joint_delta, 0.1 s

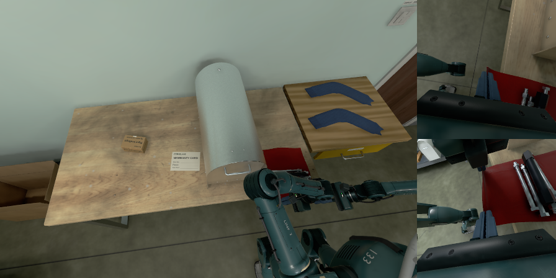R joints 81 54 -107 132 -104 29 -9, 314 -28 825, 5 74 -67, 100 -6 1, 2. L joints 107 16 -120 119 95 -88 5, 332 131 825, 2 46 -89, 100 -4 1, 2. Torso joints 305. Base. Camera 206 471 1728, 48 -6 -87, -15 -99 -1

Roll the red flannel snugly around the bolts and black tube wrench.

R538497522472612520430498 L523511521461526475443498 B500500500
